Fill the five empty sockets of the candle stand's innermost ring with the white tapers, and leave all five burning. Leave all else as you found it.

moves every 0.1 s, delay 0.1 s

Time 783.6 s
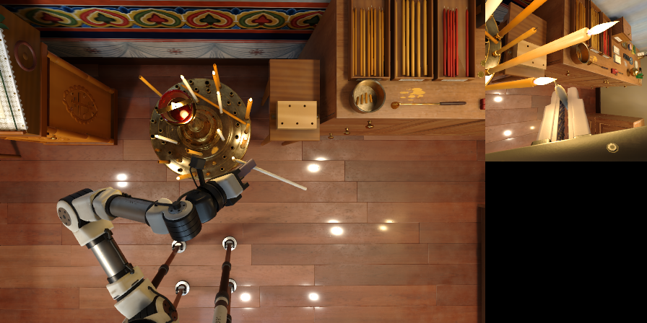C592 R512678248563560549558422522006e396688216

Re491485493
hold
R500500501
hold
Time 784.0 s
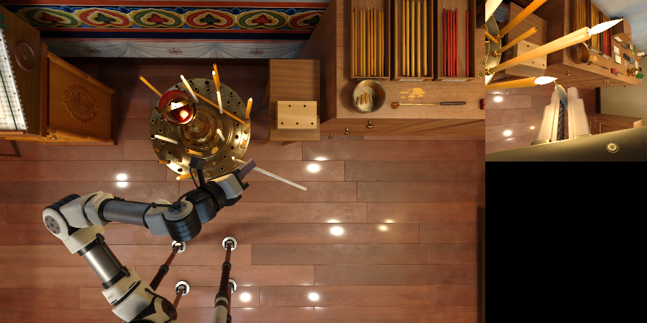C592 R511679248563560549558422522006e394684214

hold
hold
hold
hold
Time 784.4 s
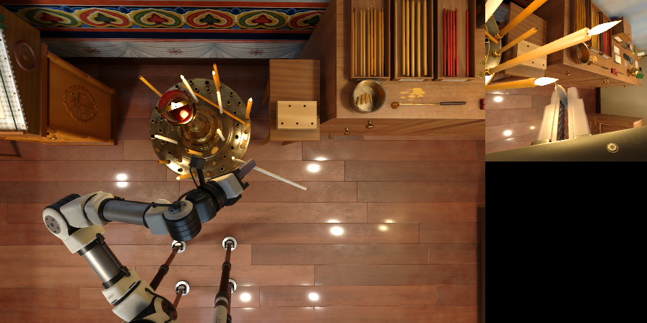C592 R511678248563560549559422522006e394684214

hold
hold
R493494491500501503500
R485488480500503508500
R473487471501506512500
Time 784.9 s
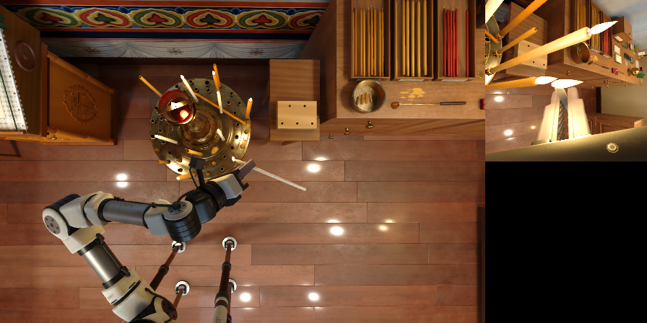C592 R509677245561562549561424521006e392681213

R462491468502509515500
R453498469503512516500
R448503472504514517500e473509476
R445506478506516517500
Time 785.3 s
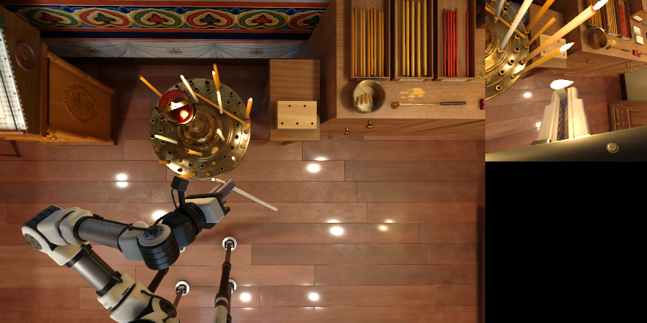C592 R492674232553572544578438507006e382679203

R444507485508516516500
R442506493511516515500
R441504500512516515500e478529471
R442499510514515515500e479520467
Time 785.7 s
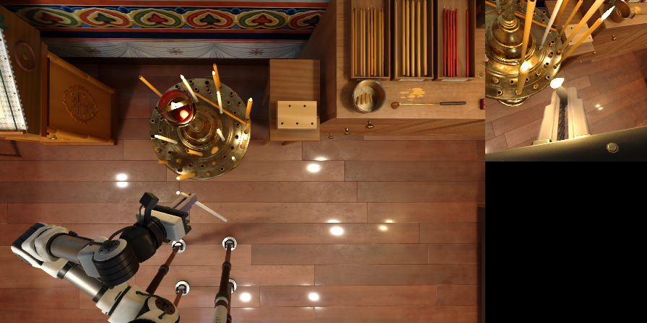C592 R468676227546577543589458480006e371690191

R445494519515514514500e479512464
R450488528516513512500
R456486536516513510500
R464485544515513508500
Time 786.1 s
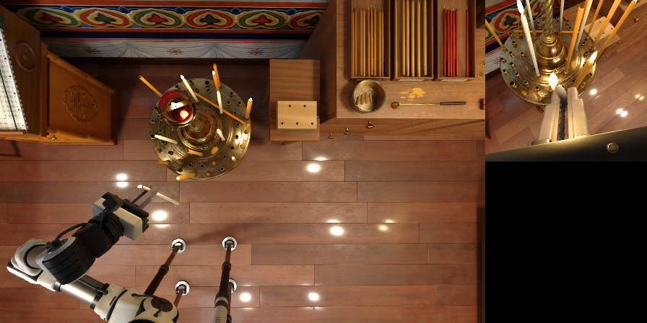C592 R448673234542576550588479457006e365694181

R473484549514512506500
R485485553512512504500
R496488556510512502500
R508494556506512501500
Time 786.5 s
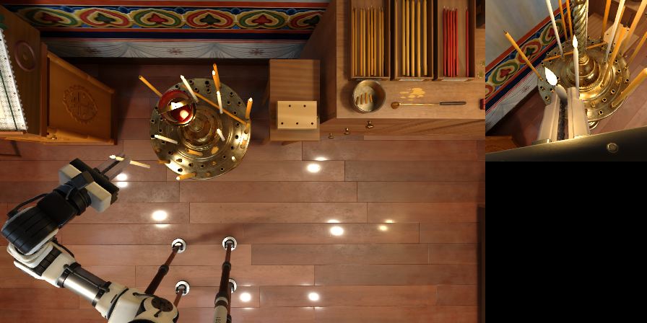C592 R436666257547568556578499437006e369697187

R518499554503513499500
R526505550502514498500e528500538
R531512546501515498500
R530518536500516498500
